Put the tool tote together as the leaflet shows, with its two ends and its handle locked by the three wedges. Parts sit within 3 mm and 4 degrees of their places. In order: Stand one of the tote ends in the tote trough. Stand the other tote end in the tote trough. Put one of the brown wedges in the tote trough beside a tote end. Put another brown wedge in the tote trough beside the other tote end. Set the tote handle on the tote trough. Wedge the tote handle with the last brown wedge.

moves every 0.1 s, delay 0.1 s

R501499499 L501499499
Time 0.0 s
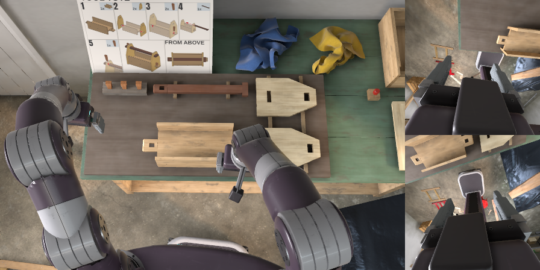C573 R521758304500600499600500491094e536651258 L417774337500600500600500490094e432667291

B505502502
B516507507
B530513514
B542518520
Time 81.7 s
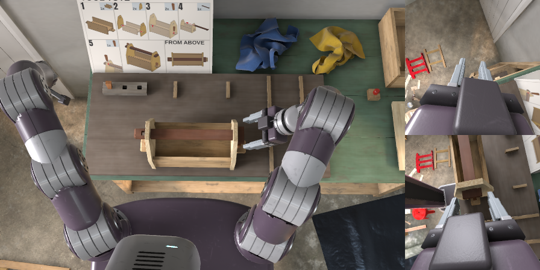C573 R527798339436577500500500600068e555689315 L364803372450585514551516585034e409697328

R504496499
hold
hold
hold
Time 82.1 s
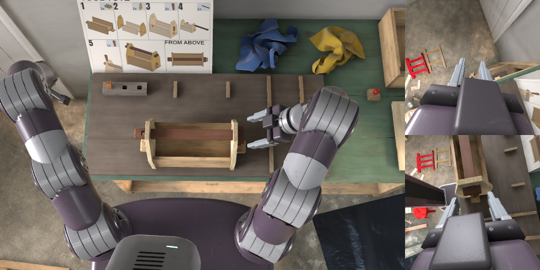C573 R530796339436577500500500600068e555688314 L364803372450585514551516585034e409697328

R510499499 L510501502501497500500
R522499498 L521504506502494499500
R534500498 L533508510502491498500
R540500498 L541510512503489497500
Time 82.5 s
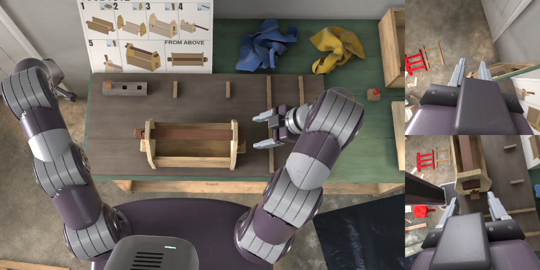C573 R535796339436577500500500600068e558688314 L370804374450586512546514588034e412698329

R537500498 L546511514503487497500
R528500497 L547512514503487497500
R515500498 L546512514503487496500
L546512514503488496500
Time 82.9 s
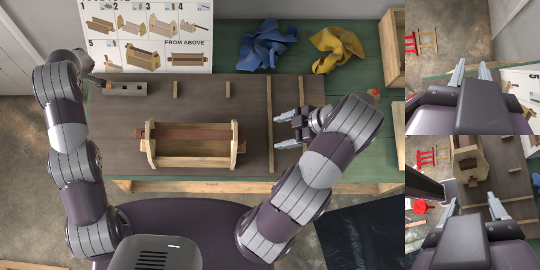C573 R549796339436577500500500600068e566691312 L389809381451587507529509595034e423703336

L546512515503488496500
L546512515504488496500
R500499499 L544512514503488496500
L539513512503489497500
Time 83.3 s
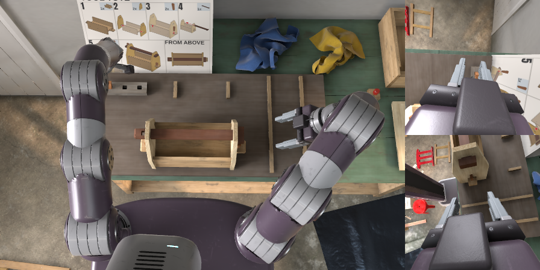C573 R550796339436577500500500600068e567691312 L409815388455589502511503599034e434710341

L529515509502492497500
L518516505502495498500
L508515502
L502512500
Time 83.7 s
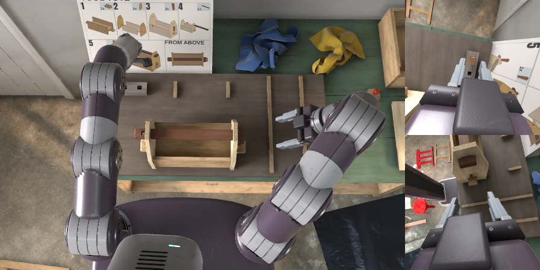C573 R550796339436577500500500600068e567691312 L420821392457590499500501600034e441719344

L499506499
L499501500
hold
hold
hold
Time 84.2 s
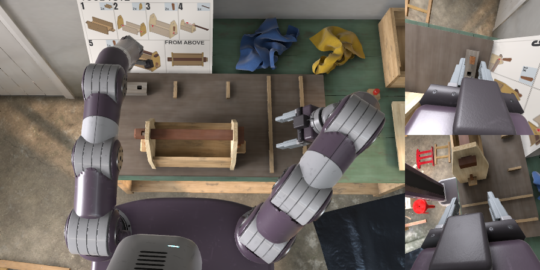C573 R550796339436577500500500600068e567691312 L420824392457590500500500600034e442722344

L499504499
L498508499
L498512499
L499512499501500499500
L499511499
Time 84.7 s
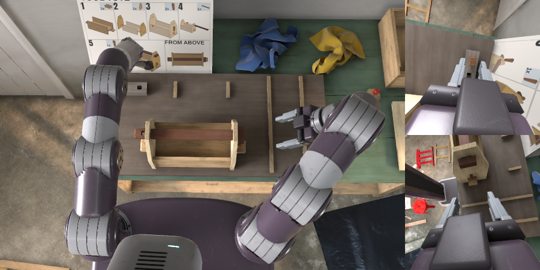C573 R550796339436577500500500600068e567691312 L420827392457590500500500600034e442725345

L499509499
L499506499500500500500
L499504499
hold
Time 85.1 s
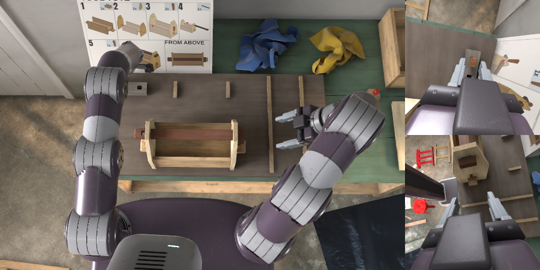C573 R550796339436577500500500600068e567691312 L420832392458591500500500600034e441728345

hold
L500499499500500500466
L500499499
hold
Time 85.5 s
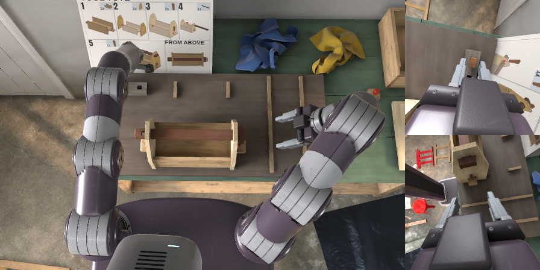C573 R550796339436577500500500600068e567691312 L420832392458591500500500600011e441729345

hold
hold
hold
L499493499
L499486499
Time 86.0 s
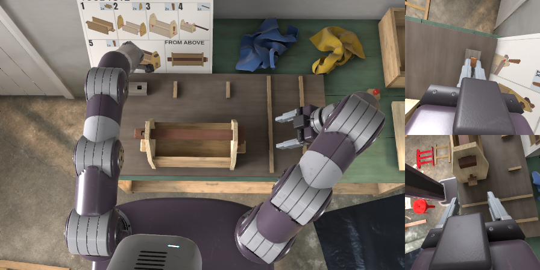C573 R550796339436577500500500600068e567691312 L420831392458591500500500600011e441728345

L498479498500502500500
L495476497499506500500
L492477494498510501500
L489479493497514501500
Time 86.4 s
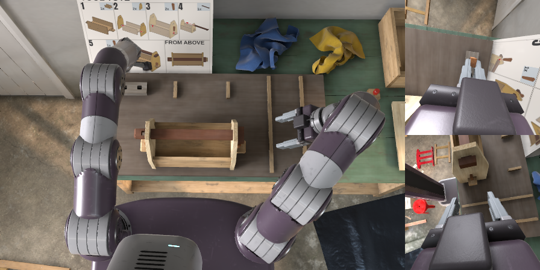C573 R550796339436577500500500600068e567691312 L419823392458591502506501600011e441721344

L488481492496517501500
L489483491496518501500
L490484490496518501500
L491484489496518501500
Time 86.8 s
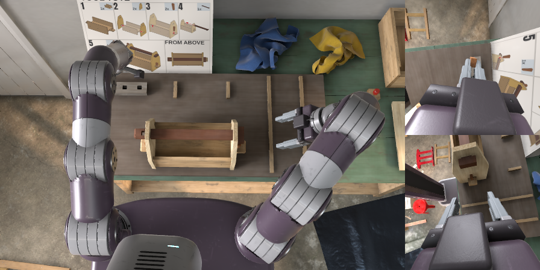C573 R550796339436577500500500600068e567691312 L414816388458590508531506595011e438711341

L493484488497519501500
L494485489497519500500
L495486488496518500500
L496487488496518500500
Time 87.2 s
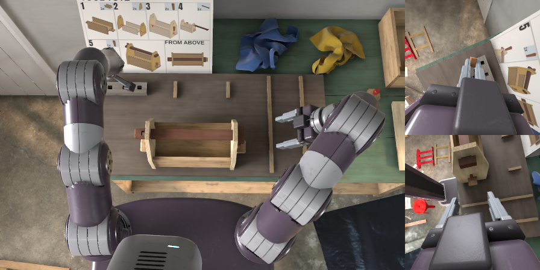C573 R550796339436577500500500600068e567691312 L412809384461591516556510582011e436701336

L498488488497518500500
L500488488497519500500
L501489487497519500500
L502489487498518500500
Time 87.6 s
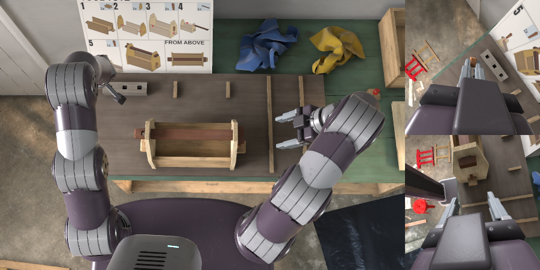C573 R550796339436577500500500600068e567691312 L412804379466591522577514563011e433693331

L503490487498518500500
L503491486498519500500
L504491487498519500500
L506491486498519499500
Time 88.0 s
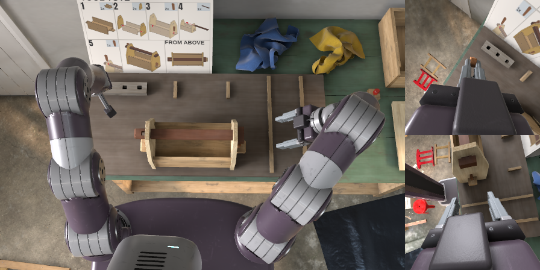C573 R550796339436577500500500600068e567691312 L413800374473592528591515539011e432687325

L507492486498518499500
L507493486498518500500
L508493486499519500500
L509493486499519499500
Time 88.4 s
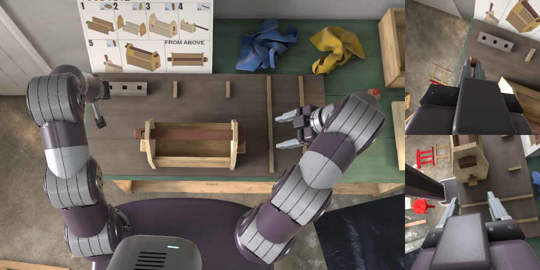C573 R550796339436577500500500600068e567691312 L417796368483593532598516508011e431681318

L510493485499519499500
L510494486499519499500
L510494486500519499500
L511494486500519499500
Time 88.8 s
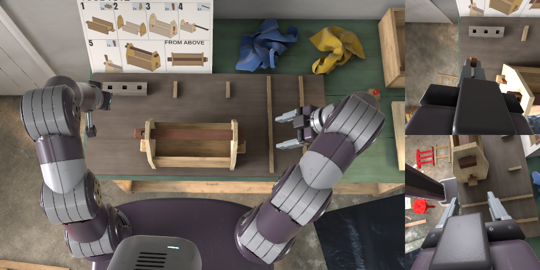C573 R550796339436577500500500600068e567691312 L421794364492593535597515483011e430679312

L512493486500519500500
L512494486500519500500
L512494486501519499500
L511494486501519499500
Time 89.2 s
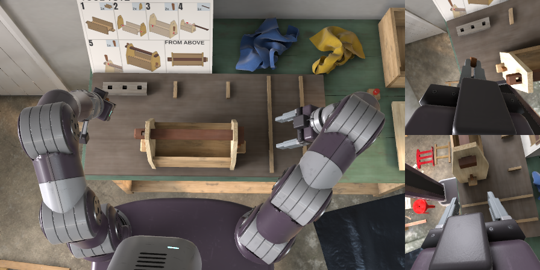C573 R550796339436577500500500600068e567691312 L426791358502593536589515457011e431678304

L512494486501519499500
L512494487501519499500
L512493487502519499500
L512493487502519499500e500496489
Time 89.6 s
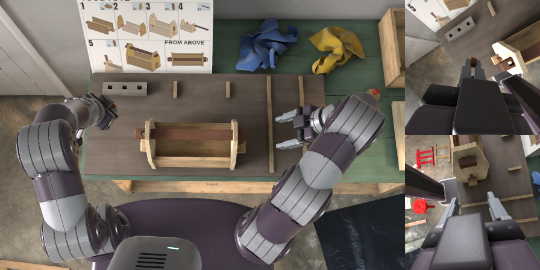C573 R550796339436577500500500600068e567691312 L432789353513592536573515434011e431678296

L512494486502519499500e500495493
Re501500500 L512494487502519499500e499493497
Re500500499 L511494487503519499500e499493497
L511493487503518499500e500495495
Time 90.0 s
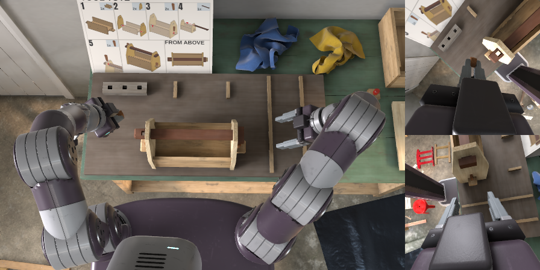C573 R550796339436577500500500600068e567691313 L438786347525591534549518415011e431675292

L511494486503518500500
L510494486503519500500
L510494487503519499500
L509493488504519499500
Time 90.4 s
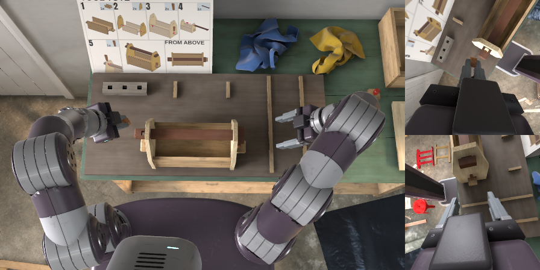C573 R550796339436577500500500600068e567691313 L443784342534589530525522406011e432675288

L508495488504518499500
L508497488503516499500
L509502491502512500500
L510507494501508500500
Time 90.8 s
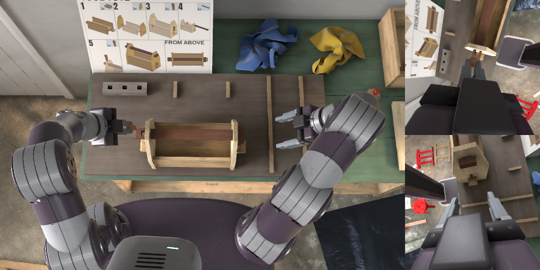C573 R550796339436577500500500600068e567691312 L446782338541588526504526404011e432675286

L508510497
L506509498
L502505498
hold
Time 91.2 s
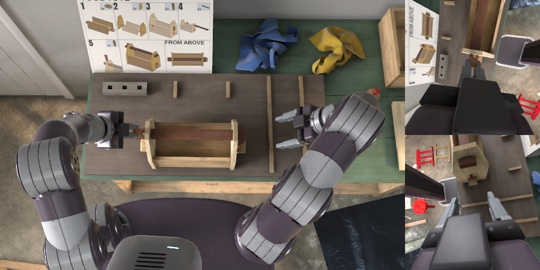C573 R550796339436577500500500600068e567691312 L450787337542588524499527404011e433677288

L499499499
hold
hold
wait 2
L503504500501501500500
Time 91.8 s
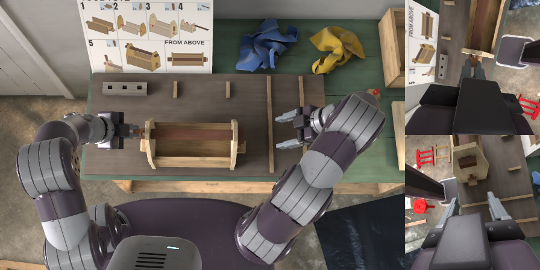C573 R550796339436577500500500600068e567691312 L449787337542588524500527404011e433677288

L505509501
Re500500499 L505508501500500501500e501503509
L503504500e501501507
L501502498e500501502
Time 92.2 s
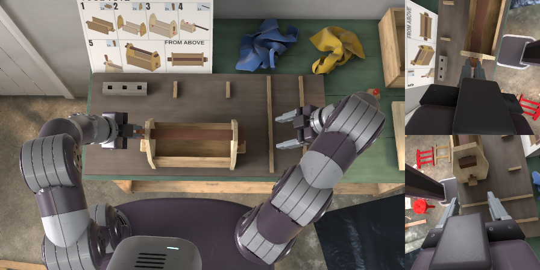C573 R550796339436577500500500600068e567691312 L451790338541588524499527404011e433679290

L500501496
L500500495
L500500496499500500500
L500501500492500500500
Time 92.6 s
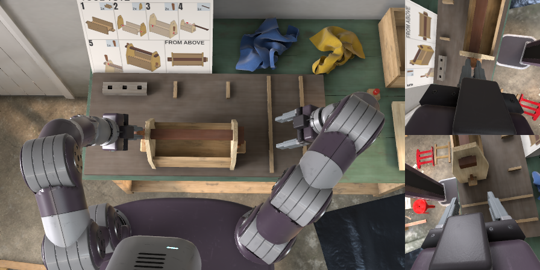C573 R550796339436577500500500600068e567691312 L451790337541588524499527404011e433679290

L500503504486500500500
L500503504489500500500
hold
hold
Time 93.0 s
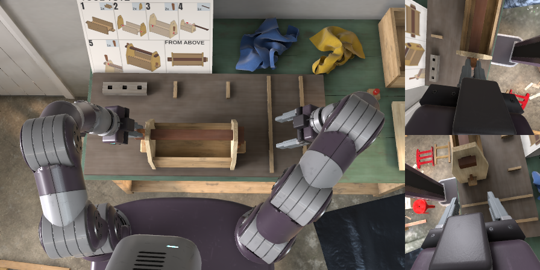C573 R550796340436577500500501600068e567691312 L452791339541591512499513401011e432678298

hold
hold
L500500500
hold
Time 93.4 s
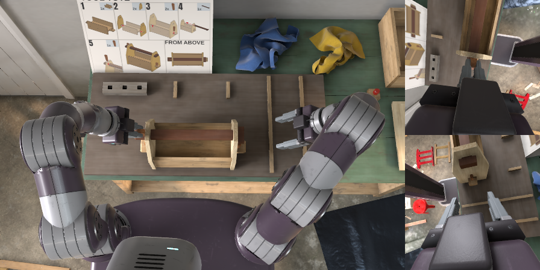C573 R550796339436577500500500600068e567691312 L452791338541590512499514401011e432678298

hold
L500501500496500500500
L499503501491500500500
L500506502490500499500
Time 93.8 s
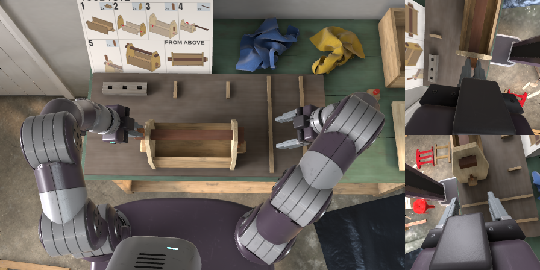C573 R550796339436577500500500600068e567691312 L452791339541591508499509400011e432678300

L500509502492500499500
L500509500
L500508499499500500500
L500505498
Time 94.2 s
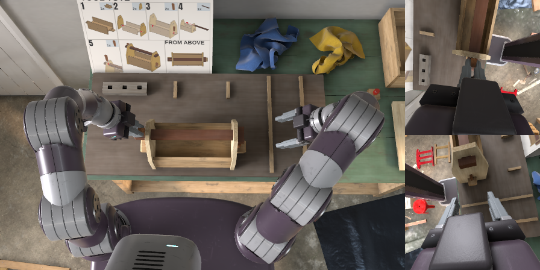C573 R550796339436577500500500600068e567691312 L452795340542591499499500400011e431681308

L500503499
hold
hold
L500500499
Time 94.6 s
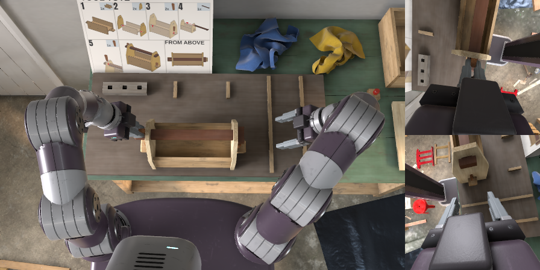C573 R550796339436577500500500600068e567691312 L452797340542591499499500400011e431683309

hold
hold
L500499499500500500523
hold
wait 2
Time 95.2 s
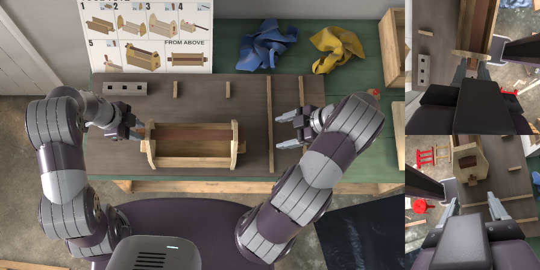C573 R550796339436577500500500600068e567691312 L452797340542591499499500400034e431683309

L498497499
L496492499
L493484499
L490476499
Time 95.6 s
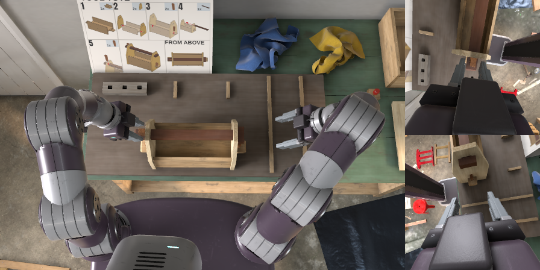C573 R550796339436577500500500600068e567691312 L451795340542591499499500400034e431682308

L486470499
L483466500
L483467500
L486472500
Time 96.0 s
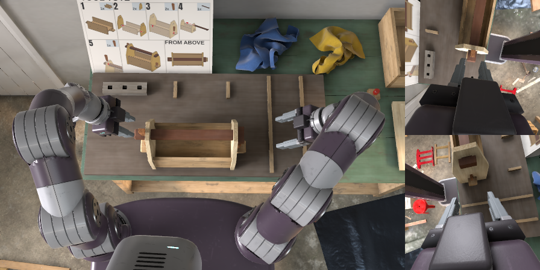C573 R550796339436577500500500600068e567691312 L446783340542591500500500400034e430675300

L491481500
L495491499
hold
hold
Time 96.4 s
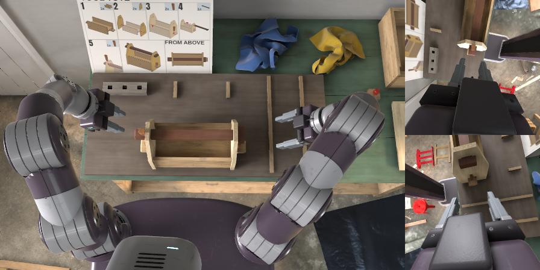C573 R550796339436577500500500600068e567691312 L442775340542591500499500400034e429671296

hold
hold
hold
hold
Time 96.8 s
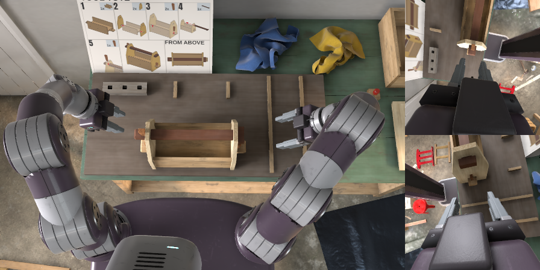C573 R550796339436577500500500600068e567691312 L442775340542591499499500400034e429671296

hold
hold
hold
hold
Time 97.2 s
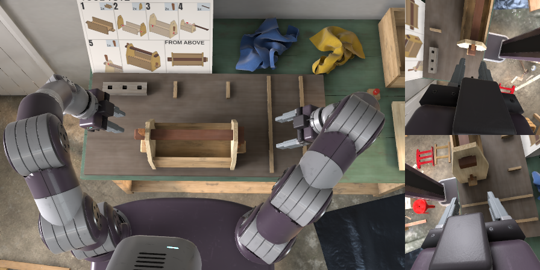C573 R550796339436577500500500600068e567691312 L442775340542591499499500400034e429671296

done
